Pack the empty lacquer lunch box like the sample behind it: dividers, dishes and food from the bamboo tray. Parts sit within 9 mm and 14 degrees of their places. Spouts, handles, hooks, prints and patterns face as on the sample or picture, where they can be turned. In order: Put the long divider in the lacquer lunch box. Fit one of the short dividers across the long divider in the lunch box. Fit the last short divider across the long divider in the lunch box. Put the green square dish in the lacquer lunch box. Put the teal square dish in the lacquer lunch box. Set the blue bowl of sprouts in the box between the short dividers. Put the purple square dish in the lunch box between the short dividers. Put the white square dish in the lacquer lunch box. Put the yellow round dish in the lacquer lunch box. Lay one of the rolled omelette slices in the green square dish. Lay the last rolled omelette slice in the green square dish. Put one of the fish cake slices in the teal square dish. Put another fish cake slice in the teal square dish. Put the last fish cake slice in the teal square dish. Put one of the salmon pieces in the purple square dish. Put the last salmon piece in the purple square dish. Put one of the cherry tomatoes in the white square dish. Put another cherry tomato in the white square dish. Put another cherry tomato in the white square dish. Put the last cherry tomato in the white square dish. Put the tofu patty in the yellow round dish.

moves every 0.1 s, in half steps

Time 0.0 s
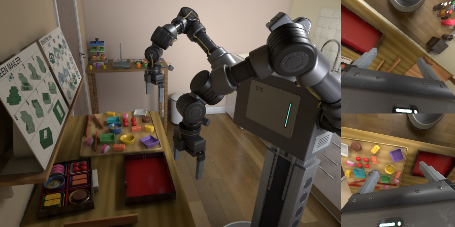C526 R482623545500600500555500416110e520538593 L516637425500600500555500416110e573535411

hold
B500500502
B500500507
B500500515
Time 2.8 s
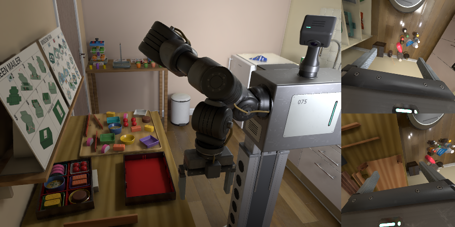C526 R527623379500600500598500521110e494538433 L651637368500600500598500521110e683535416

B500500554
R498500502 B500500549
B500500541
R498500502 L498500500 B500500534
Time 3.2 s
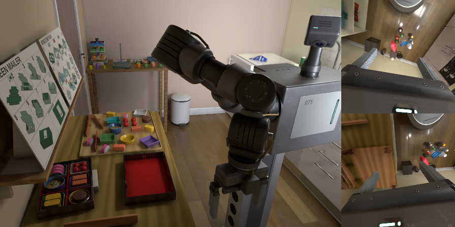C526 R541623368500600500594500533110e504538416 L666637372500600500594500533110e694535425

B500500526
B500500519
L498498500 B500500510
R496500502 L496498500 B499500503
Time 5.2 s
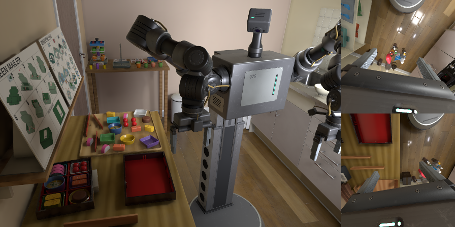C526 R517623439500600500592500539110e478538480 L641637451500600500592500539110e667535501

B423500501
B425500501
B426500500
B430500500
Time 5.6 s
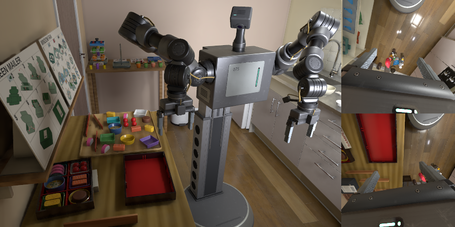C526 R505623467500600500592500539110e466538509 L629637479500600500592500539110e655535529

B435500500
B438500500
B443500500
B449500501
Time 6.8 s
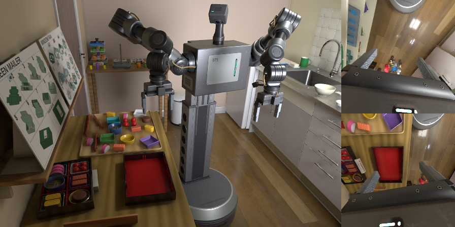C526 R488623507500600500592500539110e448538552 L612637519500600500592500539110e637535573

B501500489
B500500483
B500500478
L496498502 B500500472
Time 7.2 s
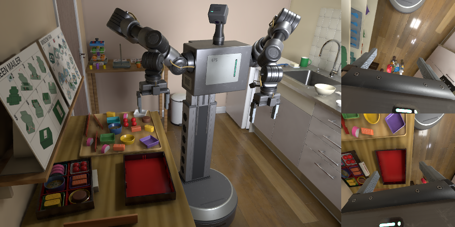C526 R482623510500600500594500534110e445538556 L606637516500600500594500534110e634535570

R498498502 B500500467
R498500500 B500500462
B500500457
B500500451
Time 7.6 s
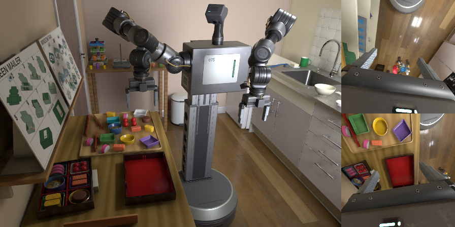C526 R468623520500600500597500524110e437538569 L592637512500600500597500524110e627535562

B500500446
B500500442
L498498500 B500500438
B500500433
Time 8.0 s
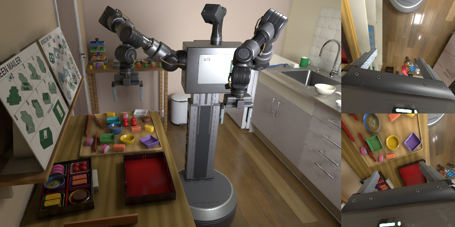C526 R452623536500600500600500509110e427538591 L574637509500600500600500509110e614535553

R500500502 B500500430
B500500427
B500500423
R500498502 L500500502 B500500419
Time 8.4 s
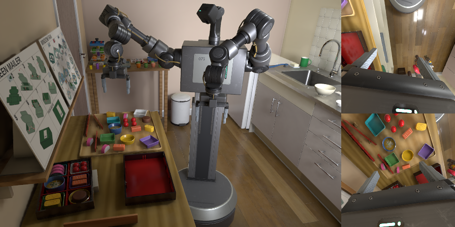C526 R433624561500600500599500489110e421538620 L547637510500600500599500489110e595535545

B500500417
B500500415
B500500414
B500500411
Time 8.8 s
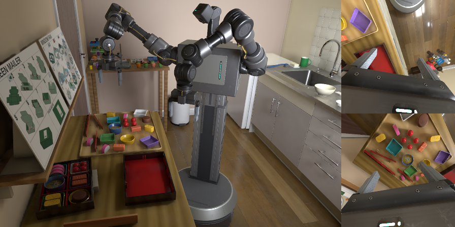C526 R417623599500600500593500462110e421538655 L513637519500600500593500462110e572535540

B500500410
B500500408
B500500409
B500500407
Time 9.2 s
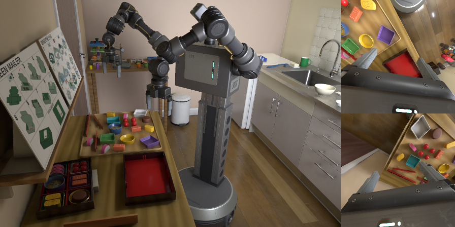C526 R413623638500600500580500440110e430538691 L485637536500600500580500440110e547535541

B500500407
B500500408
R502500502 B500500409
B500500411
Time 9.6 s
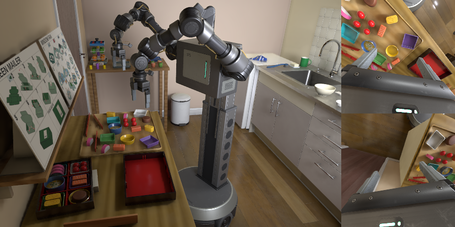C526 R418624677500600500561500421110e449538724 L461637560500600500562500421110e523535549

B500500412
B500500414
B500500416
B500500420
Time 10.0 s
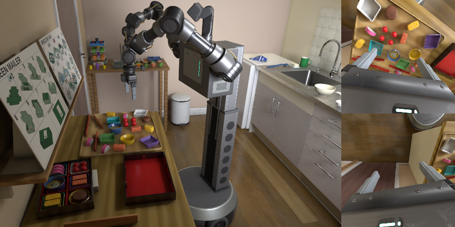C526 R432624712500600500541500409110e474538750 L446637588500600500541500409110e502535562

R500498498 B500500423
B500500426
B500500429
B500500431
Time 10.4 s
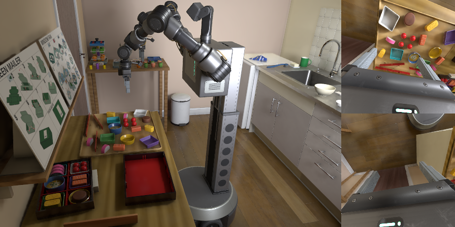C526 R450623737500600500521500402110e500538766 L438637613500600500521500402110e488535577

B500500437
B500500442
L500500498 B500500446
R500498496 L500500496 B500500450
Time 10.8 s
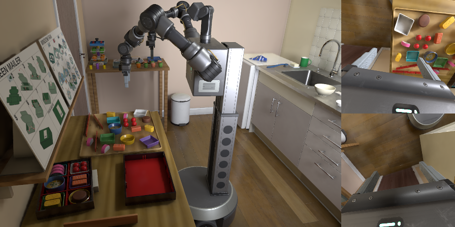C526 R466623753500600500506500400110e523538776 L436637632500600500506500400110e478535591

B500500455
R500500498 B500500461
B500500466
L500500498 B500500471
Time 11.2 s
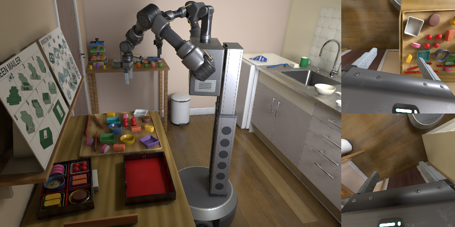C526 R482623764500600500493500400110e539538779 L436637648500600500493500400110e473535601

B500500477
B500500482
R498498496 L500500496 B500500488
B500500494
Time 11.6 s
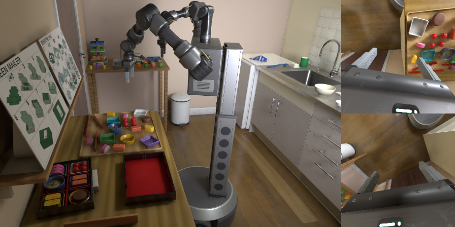C526 R487623768500600500489500401110e547538780 L437637654500600500489500401110e472535606

R498500498
hold
hold
hold
hold
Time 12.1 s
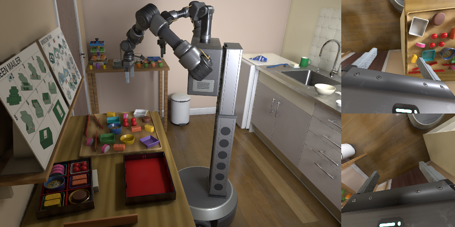C526 R487623768500600500489500401110e547538780 L437637654500600500489500401110e471535606

R500494500 L500494500
R500480500e500482500 L500482500e500482500
R500462498e500464500 L500464498e500464500
R500450498e502452498 L502450498e502450500
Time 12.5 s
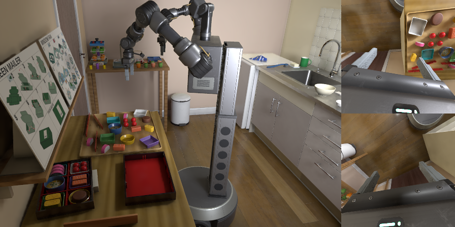C526 R487619768500600500489500401110e547534780 L437633654500600500489500401110e472531606

R502448498e502452496 L502446498e504452498
R502452500e502454498 L500450500e502456500
R500456500e500458500 L500458500e498458500
R498464500e498460502 L500464500e496460502
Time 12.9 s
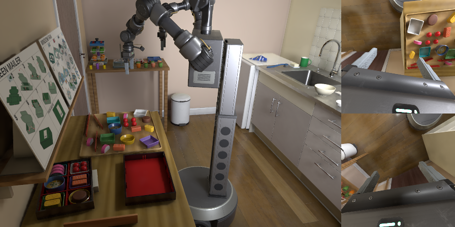C526 R488610768500600500489500401110e547525780 L437623654500600500489500401110e472522605

R498474500e496468504 L500476500e494468502
L500490500
hold
hold
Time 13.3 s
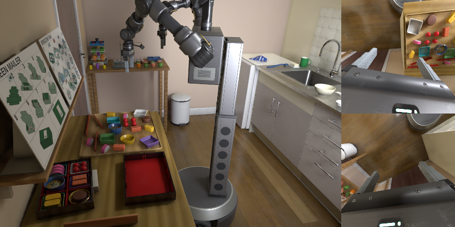C526 R487607768500600500489500401110e546521780 L437620654500600500489500401110e471518606

hold
hold
L493520488500496500460
L484544479502490500460
L476564472504478500460
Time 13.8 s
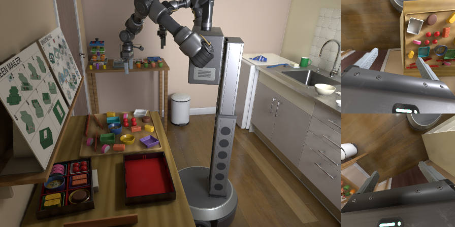C526 R488606768500600500489500401110e547521780 L435624652500600500492500400098e469520605

L474566470506468500460e451548465
L474566468506460500460e447556456
L476560470506460502460
L476558470506460504463
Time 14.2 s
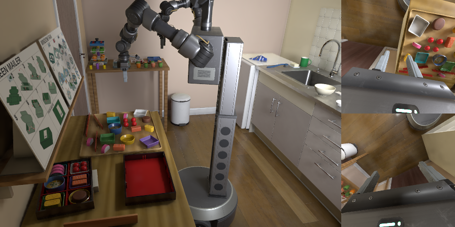C526 R487606768500600500489500401110e547521780 L431636647500600504513504401047e459531597

L476554470506460504500e460556451
L474554468506458504500e460564443
L472554466508458501500e462568443
L471552462506460504500e470562446
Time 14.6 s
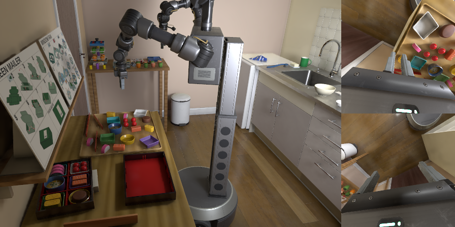C526 R487606768500600500489500401110e547521780 L425648640496600508544509411018e451543587

L471550462506460504500e474562444
L471548460504458506500e479560453
L469544458504458506500e485548459
L469540454504460506500
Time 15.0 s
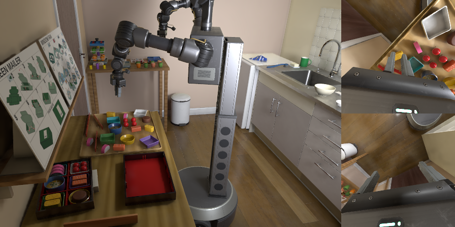C526 R487606768500600500489500401110e547521780 L419658632490599510567514427018e447554578

L466538450506460506500e491544455
L464532448504460506500e493548452
L464528444504458506500
L464520442502458506500
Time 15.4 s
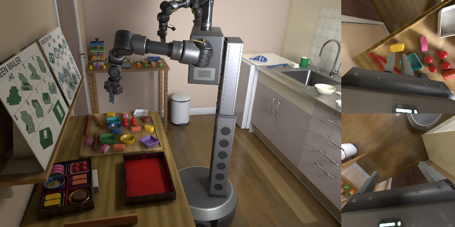C526 R487606768500600500489500401110e547521780 L412665623485598510583518447018e445563568

L464514442502460506500
L462512441503460508500
L460510441503460508500
L458512443501460508500e502530470
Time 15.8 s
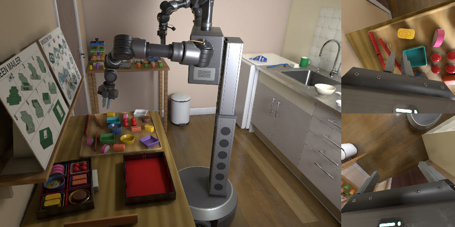C526 R487606768500600500489500401110e547521780 L403668610477597506594524476018e446567561

L456516445500460506500e500538478
L454520447500458506500
L450522451501460508500
L445526456499464508500
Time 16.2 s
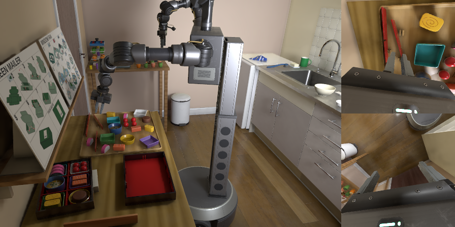C526 R487606768500600500489500401110e547521780 L394672599472596499596528504018e446574558

L441530458498468506500
L450528469498478504500
R500500500 L463522481500490502500
L479512491
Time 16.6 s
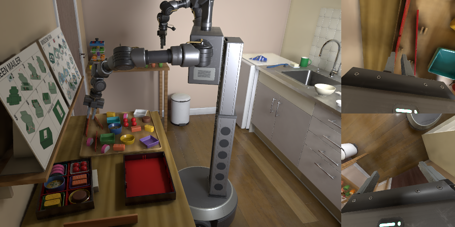C526 R487606768500600500489500401110e547521780 L384677593470595494593530519018e445580562

hold
hold
hold
hold
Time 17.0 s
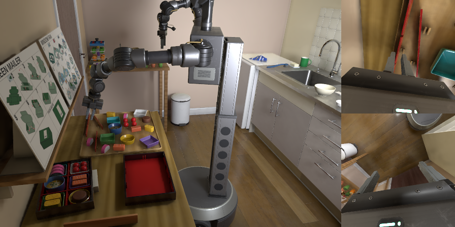C526 R487606768500600500489500401110e547521780 L383678592470595494593531519018e445581563

hold
hold
L489502515
L480508527
L478522530498498500500
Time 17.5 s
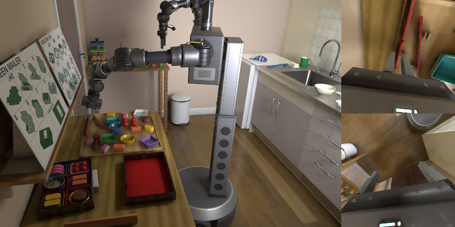C526 R487606767500600500489500401110e547521780 L381678595470595494593530519018e445582567

L483534519
L493538511
L498530502
L500520498
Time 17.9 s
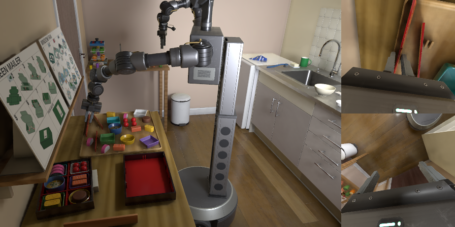C526 R487606768500600500489500401110e547521780 L379686597470595493593531520018e445588574

L500512500
hold
L502504502
L500502500
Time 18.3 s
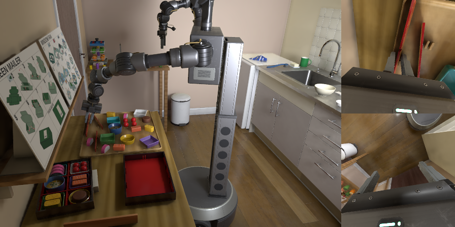C526 R487606768500600500489500401110e547521780 L379687598470595493593531520018e445590574

L500502498500500500483
hold
hold
hold
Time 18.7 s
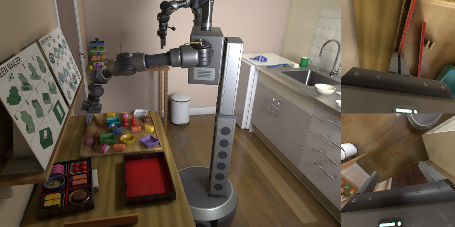C526 R487606768500600500489500401110e547521780 L379687597470595493593531520004e445590574

hold
hold
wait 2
L502474498
L508450493
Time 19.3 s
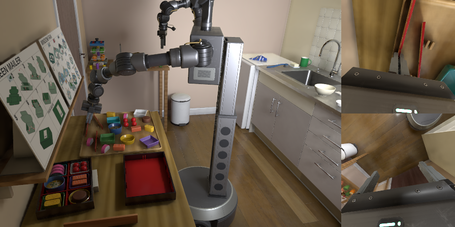C526 R487606768500600500489500401110e547521780 L379686597470595493593531520003e445589574

L526430470502496500500
L548434446502488500500
L557448434502476498500
L558472436502464496500
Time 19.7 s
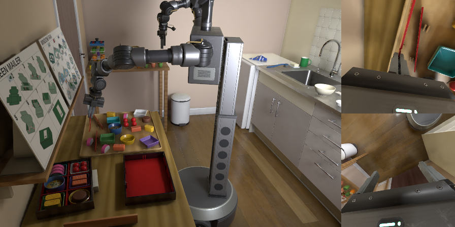C526 R487607768500600500489500401110e546521780 L385674591470595492592531525003e446577558

L550488444502458494500
L543496453502458494500
L539496457502458496500
L541498457502458496500
